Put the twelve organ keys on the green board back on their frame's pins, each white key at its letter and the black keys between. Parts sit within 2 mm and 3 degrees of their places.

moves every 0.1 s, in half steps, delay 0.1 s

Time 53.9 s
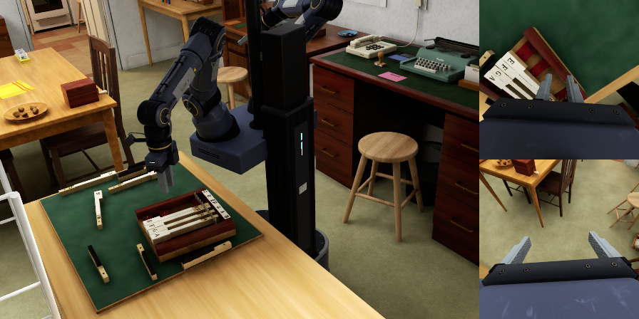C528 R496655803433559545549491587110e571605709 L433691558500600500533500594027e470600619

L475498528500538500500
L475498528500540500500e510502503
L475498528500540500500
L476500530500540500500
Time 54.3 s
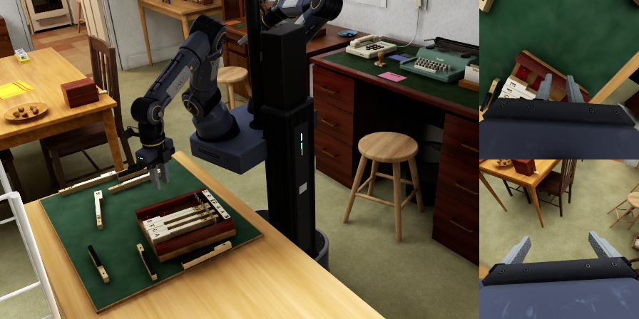C528 R496655803433559544549491587110e571605709 L428691564500600500559500581027e470599620

L477500529500540500500
L475500528500540500500
L475498528500540500500
L474498530500540500500
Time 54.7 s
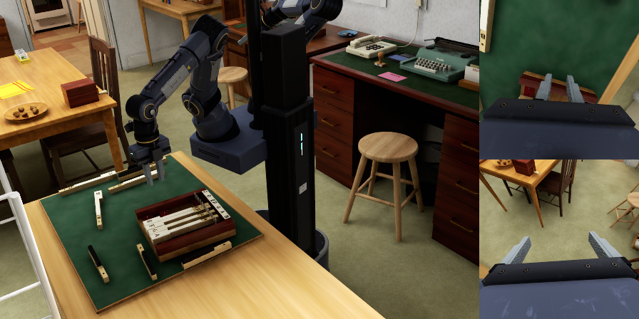C528 R496655803433559545549491587110e571605709 L423691569500600500580500560027e471599621

L475498528500540500500
L475500528500540500500
L475500528500540500500e507508490
L475498528500538500500
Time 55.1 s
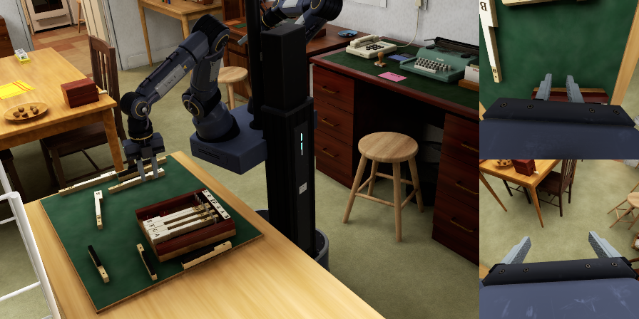C528 R496655803433559545549491587110e571605709 L417691575500600499594500534027e472599620

L475498528500540500500
L475500528500540500500
L475500528500540500500
L475498528500540500500
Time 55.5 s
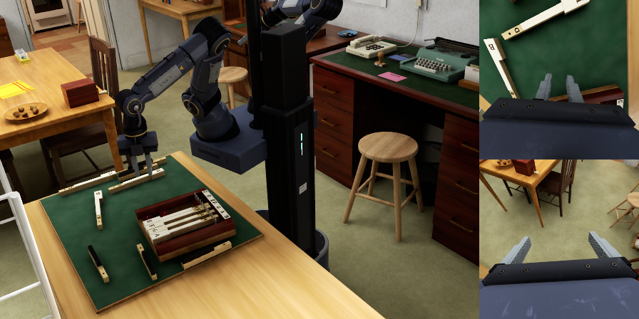C528 R496655803433559544549491587110e571605709 L412691581500600499600500505027e473601619

L475498528500540500500
L474500530500540500500e501514484
L475500528500540500500
L475500528500540500500
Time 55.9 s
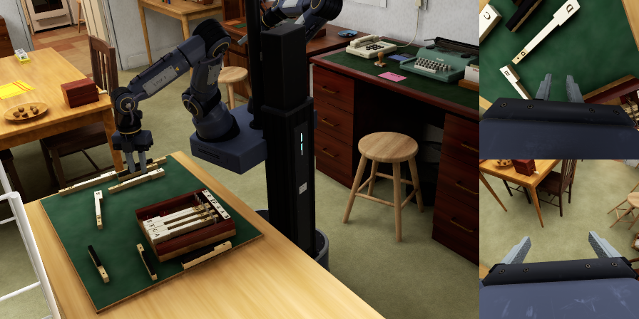C528 R496655803433559544549491587110e571605709 L407691586500600499597500476027e473602616

L475498528500540500500
L474498530500540500500
L475498528500540500500
L477500529501540498500
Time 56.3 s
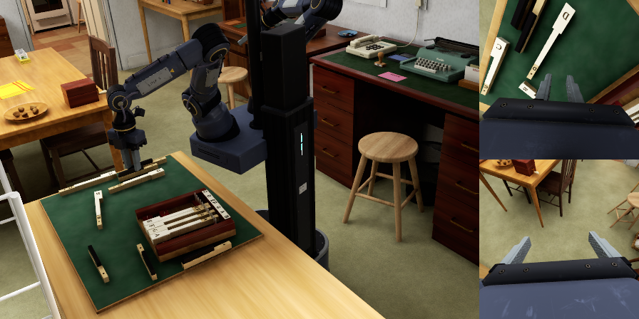C528 R496655803433559544549491587110e571605709 L402691592500600499586500449027e472604614

L477500529500540500500e491516481
L475500528500540500500
L478508525500536500500
L481518521500530500500
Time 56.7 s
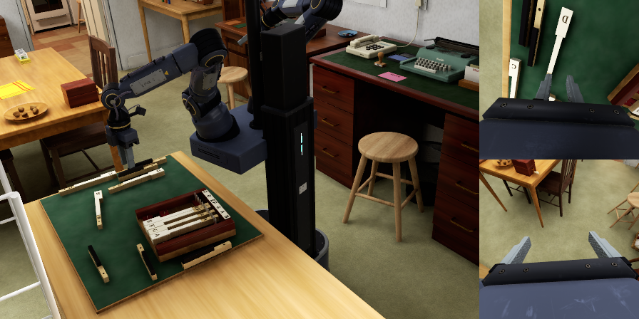C528 R496655803432559544549491587110e571605709 L397691598500600500567500426027e470607610

L487524517500522500500
L490524512500514500500
L496514507500506500500
hold
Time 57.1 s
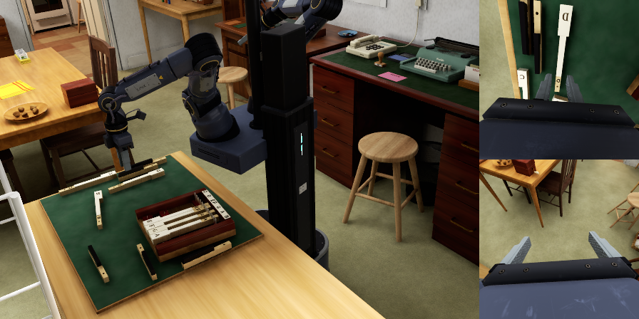C528 R496655803433559544549491587110e571605709 L394696601500600500554500416027e466609607

hold
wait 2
L500500500
L501500498
hold
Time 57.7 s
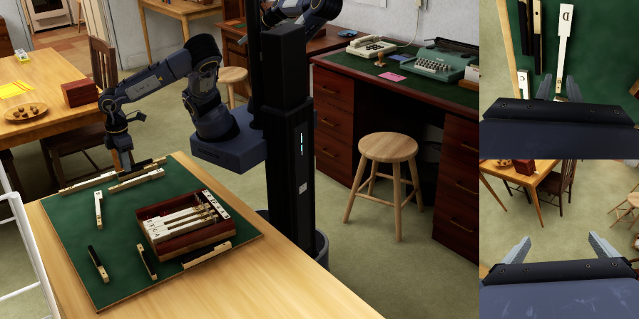C528 R496655803433559544549491587110e571605709 L394697601500600500553500415027e466609607

hold
hold
L502512501
L501526498
L500538500
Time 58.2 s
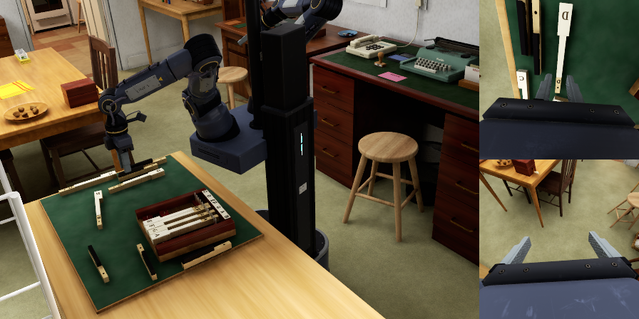C528 R496655803433559544549491587110e571605709 L394698601500600500553500415027e466609607

L500544500e491520481
L500542500
L500536500
L499524502
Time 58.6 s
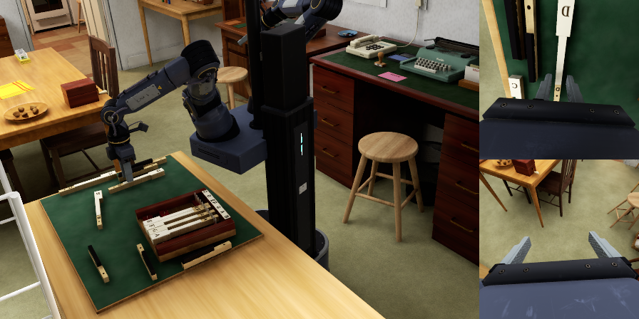C528 R496655803432559544549491587110e571605709 L394706600500600500553500415027e464613603

L499514502
L499506502
hold
hold
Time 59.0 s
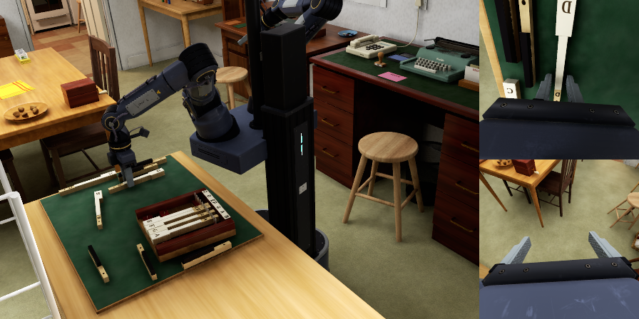C528 R496655803433559544549491587110e571605709 L394710600500600500553500415027e462614602

L501500502500500500473
hold
L500498500
L500498500
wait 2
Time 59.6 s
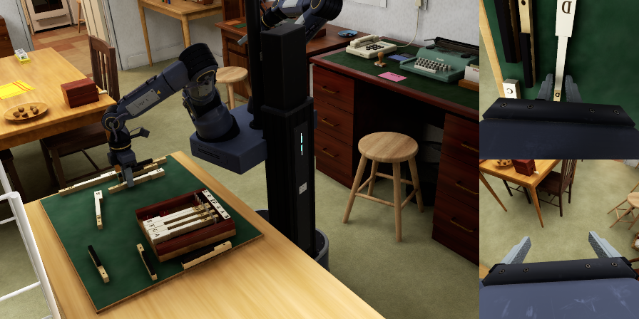C528 R496655803433559544549491587110e571605709 L394710600500600500553500415016e462614602

hold
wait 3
L499482502
L502460501
L502436499500496500500
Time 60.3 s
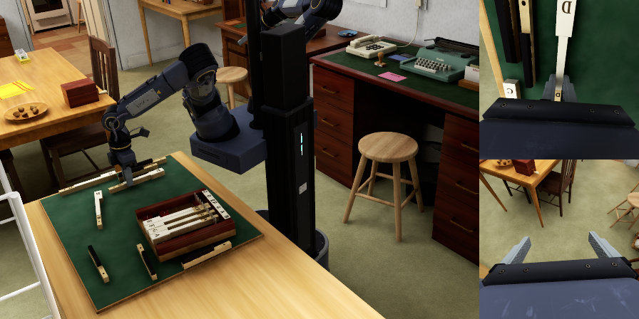C528 R496655803433559544549491587110e571605709 L394709600500600500553500415012e463614603

L505424497500492500500
L509430492500484500500e526478526
L515442486500474500500
L518468480500466500500
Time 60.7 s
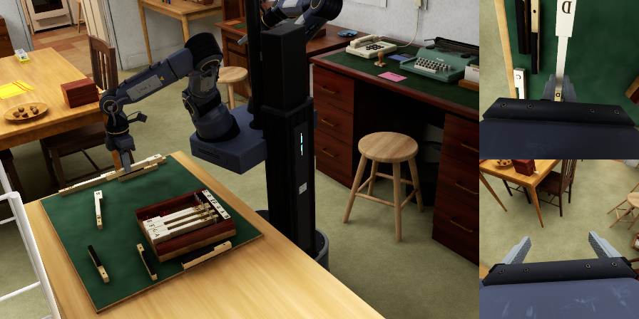C528 R496655803433559545549491587110e571605709 L395695599500600500558500419012e467608608

L521488479500464500500
L523498480500462500500
L523500480500460500500
L521500477500460500500e507492511
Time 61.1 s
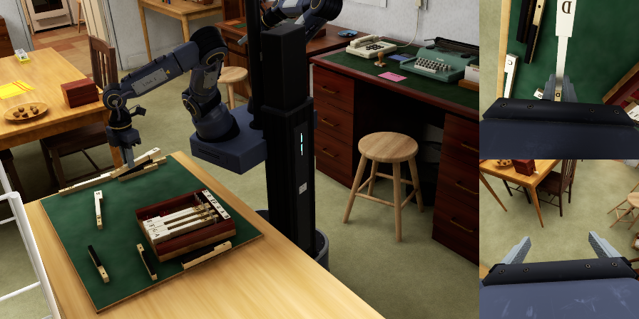C528 R496655803433559545549491587110e571605709 L399691595499600500577500436012e471605613

L521500479500462500500e508494509
L523500478500462500500
L523498478500460500500
L521498477500460500500
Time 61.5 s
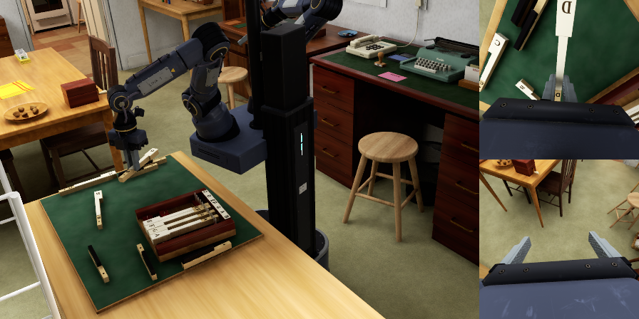C528 R496655803433559545549491587110e571605709 L404691590500600500592500461012e472603615

L521498479500460500500
L523500480501462498500
L523498480500462500500
L521498477500462500500e502496509
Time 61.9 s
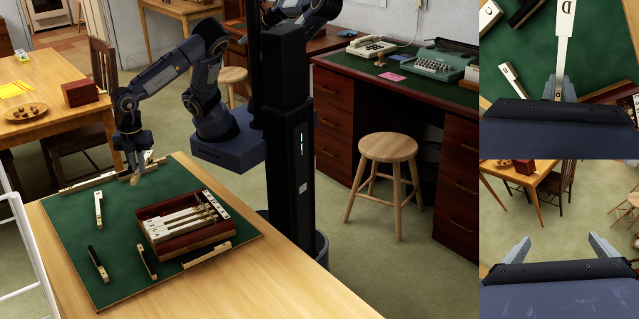C528 R496655803433559544549491587110e571605709 L409691585500600500599500489012e472601618

L521498477500460500500e500496506
L521500479498462499500e498494508
L521498479498462499500
L523500480500460500500
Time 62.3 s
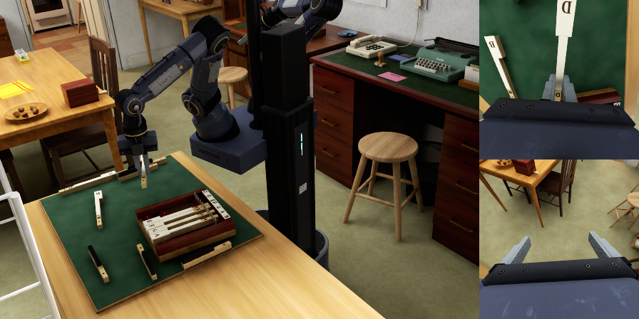C528 R496655803433559545549491587110e571605709 L413691580500600500598500518012e472599620

L523498478500460500500
L523498478500460500500
L521498477500460500500
L521500479500460500500
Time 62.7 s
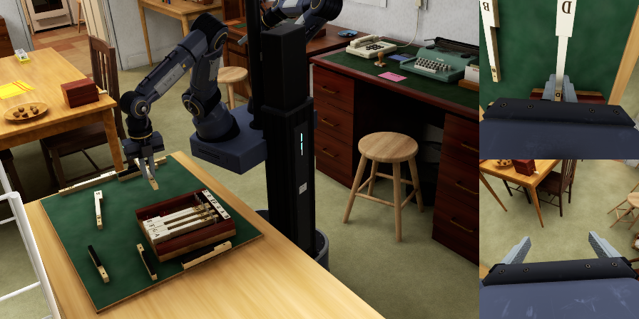C528 R496655803433559544549491587110e571605709 L418691575500600500589500545012e471598622

L521500479500462500500
L523498480500462500500
L523498480500462500500e498500499
L523498478498460499500e499500498
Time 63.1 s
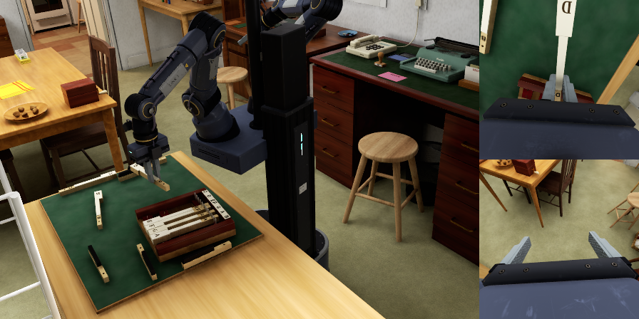C528 R496655803432559544549491587110e571605709 L423691570500600500573500569012e469597622

L521500477498460499500
L521500479500460500500
L521498479500462500500
L523498480500462500500
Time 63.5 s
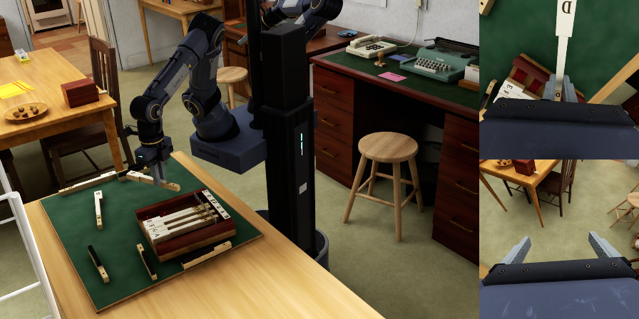C528 R496655803432559544549491587110e571605709 L428691565500600500549500587012e469597622

L523498480500462500500
L521498479500462500500
L521498477500460500500
L521500479500460500500
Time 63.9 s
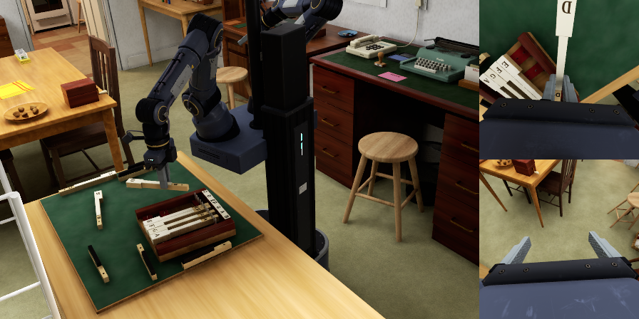C528 R496655803432559544549491587110e571605709 L432691561500600500523500597012e468598621

L521498479498462499500
L521498479498462499500
L521498479500462500500
L523500480500462500500
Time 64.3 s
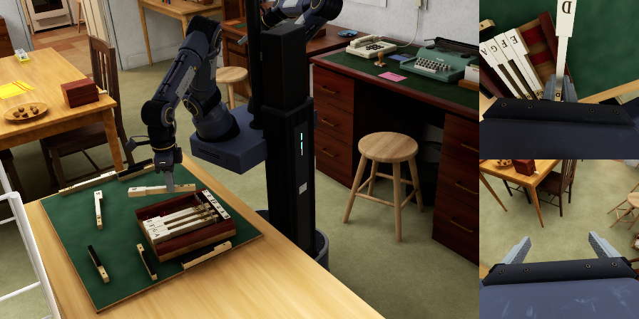C528 R496655803432559544549491587110e571605709 L437691556500600500494500600012e467598620

L523500478500462500500
L518504480500464500500
L515510484500470500500
L511512491498480499500
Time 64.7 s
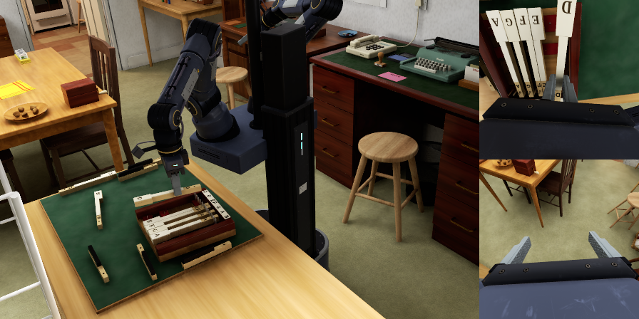C528 R496655803432559544549491587110e571605709 L442692551500600501467500594012e467600617

L507512496498488499500
L502508499500494500500
L500502500
L499498502
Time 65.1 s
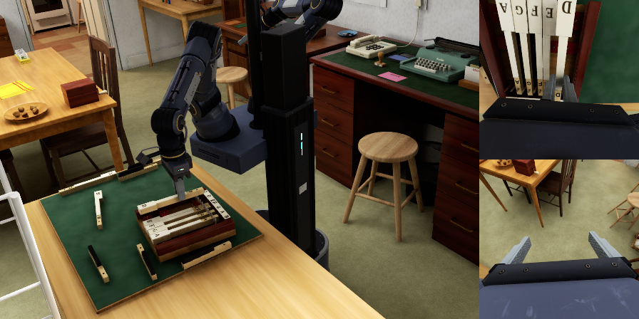C528 R496655803432559544549491587110e571605709 L443695549500600500457500590012e467602615

hold
hold
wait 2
L499498504
hold
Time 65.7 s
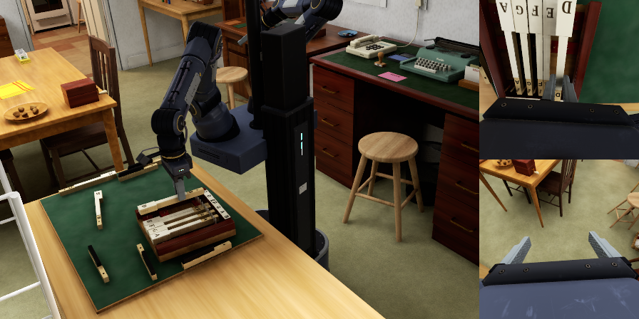C528 R496655803433559545549491587110e571605709 L443694549500600500457500590012e467602615

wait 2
L499500502
L501504502
L501510502
L499514502
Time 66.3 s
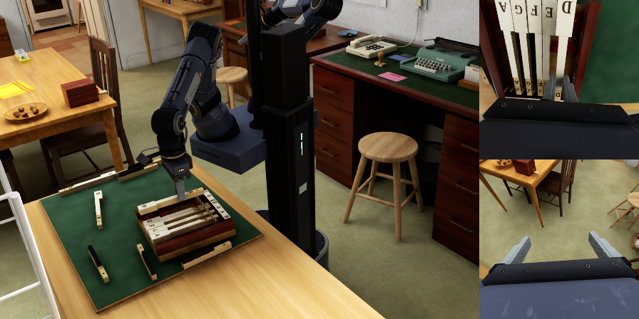C528 R496655803433559544549491587110e571605709 L443695549500600500457500590012e467602615

L498516501
L499516502
L502518501498498499500
L500520500
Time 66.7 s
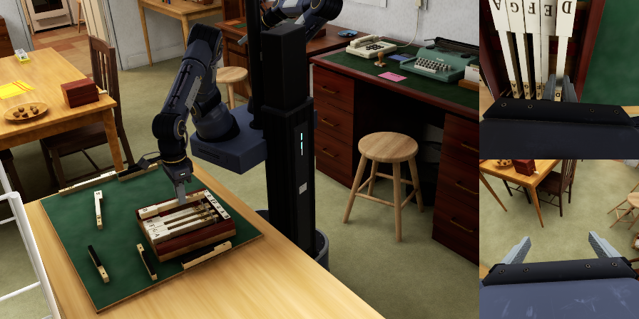C528 R496655803432559544549491587110e571605709 L443698549500600500457500590012e468603614

L499520502
L499516502
L499512502
L499506502
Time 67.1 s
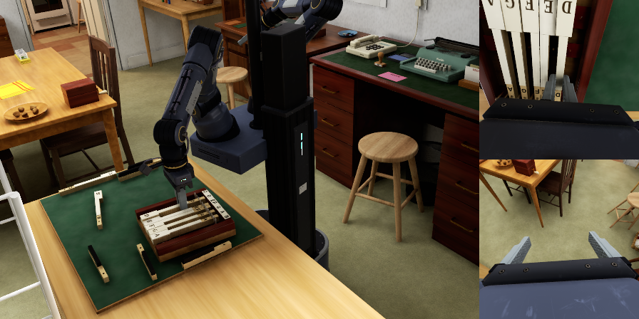C528 R496655803432559544549491587110e571605709 L444703549500600500456500590012e468604612

L499502502
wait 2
L499500502500500500510
L499500502500500500505
hold
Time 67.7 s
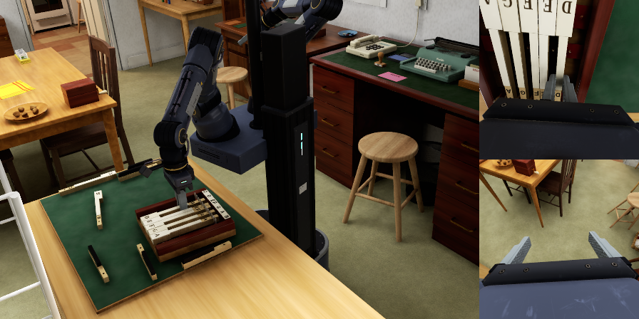C528 R496655803433559544549491587110e571605709 L444704549500600500456500590012e468605612

hold
L499498502
hold
hold
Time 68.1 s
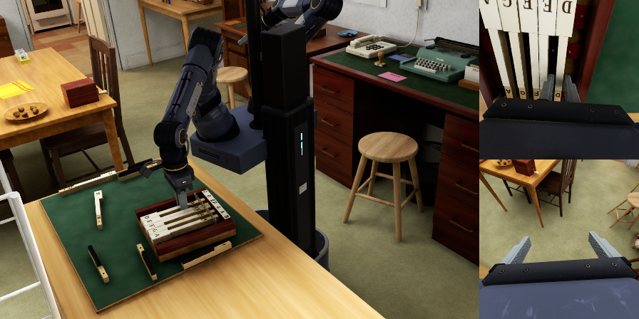C528 R496655803433559544549491587110e571605709 L444704549500600500456500590017e468605612

hold
L499490502
L499476502
L499458502
L498446501
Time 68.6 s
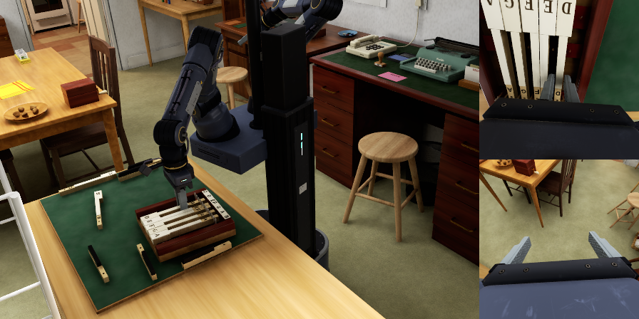C528 R496655803433559545549491587110e571605709 L444702549500600500456500590017e468604613

L493450504500504500509
L484462504500512500500
L473478507500520500500
L464492508500526500500
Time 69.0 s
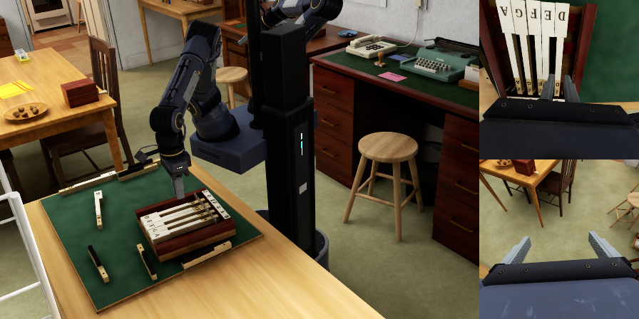C528 R496655803433559545549491587110e571605709 L442692549500600500460500592017e466601616

L455498510500534500500
L451500510500538500500
L449498510500538500500
L449498510500536500500
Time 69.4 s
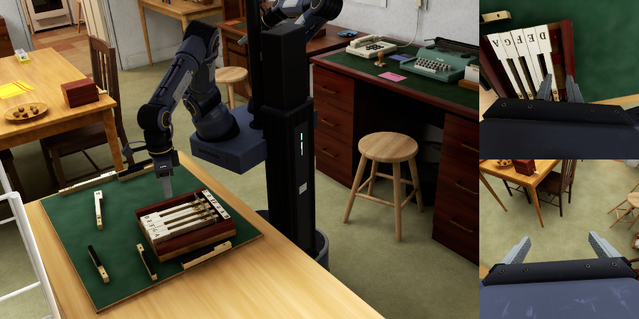C528 R496655803432559544549491587110e571605709 L433691551500600500482500598026e465601616

L452498508500538500500
L451500510500538500500
L449500510500538500500
L449498510500538500500
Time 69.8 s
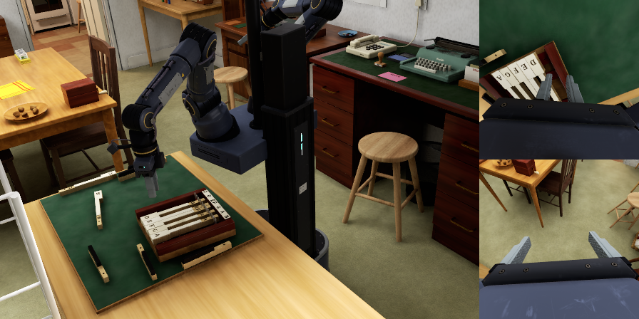C528 R496655803432559544549491587110e571605709 L423691553500600500510500600026e462603613

L452498508500538500500
L451498510500538500500
L449498510500538500500
L449498510500538500500
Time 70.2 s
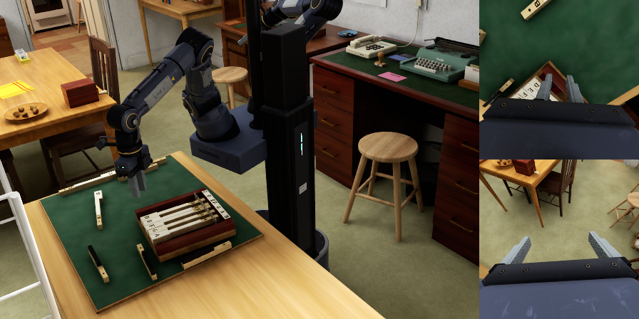C528 R496655803432559544549491587110e571605709 L413691554500600500537500593026e460605610

L449500510500538500500
L451500510499538502500
L452498508499538502500
L451498510500538500500
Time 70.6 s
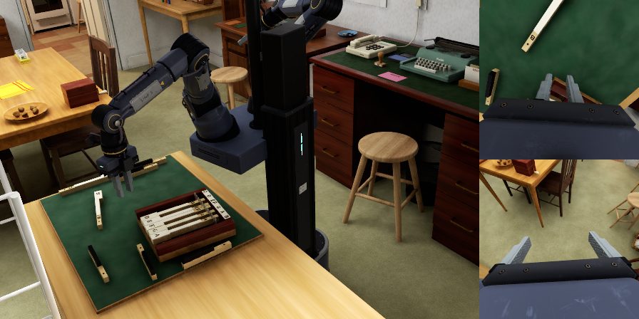C528 R496655803433559544549491587110e571605709 L402692556500600500561500579026e456608607

L451498510500536500500
L451498510500536500500
L451498510500538500500
L449498510498540499500
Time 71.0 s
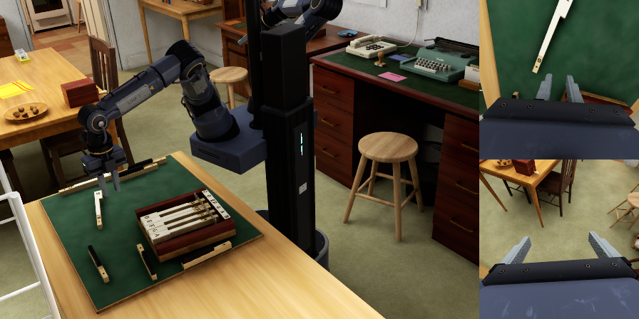C528 R496655803432559544549491587110e571605709 L392691558500600500580500560026e452612603

L453504509500536500500
L460516509500530500500
L469522507500524500500
L479522506500516500500
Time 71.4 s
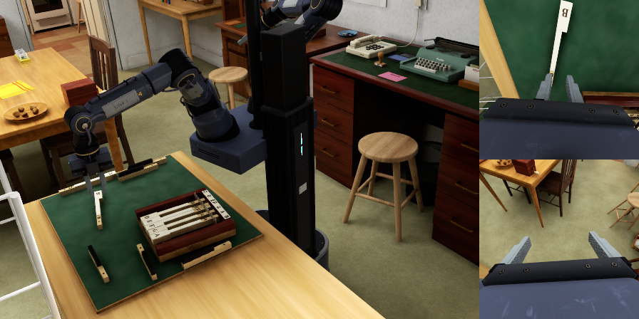C528 R496655803432559544549491587110e571605709 L382693559500600500593500537026e446617600

L489516503500510500500
hold
L499502502
hold
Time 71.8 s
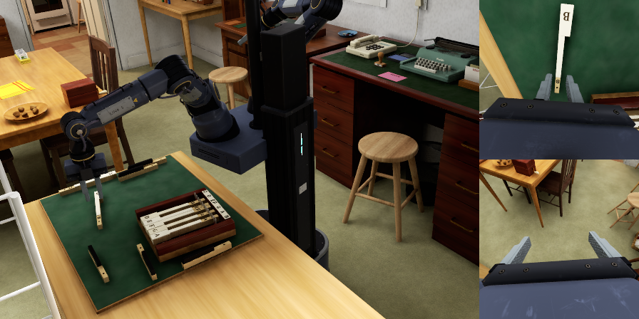C528 R496655803433559544549491587110e571605709 L379697560500600500596499529026e444620598

hold
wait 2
L501496502
hold
hold
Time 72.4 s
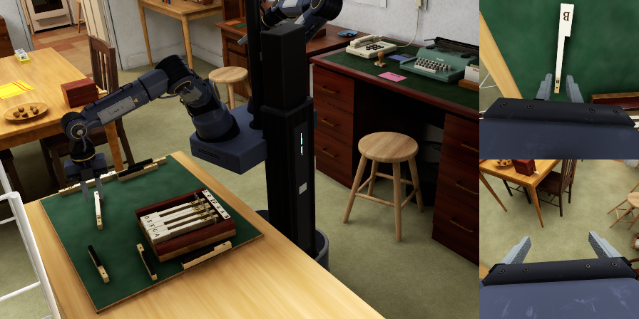C528 R496655803433559545549491587110e571605709 L379697560500600500596500529026e444620598

L501498502
hold
L502500501
L500510500
L500522500
L499532502498500501500
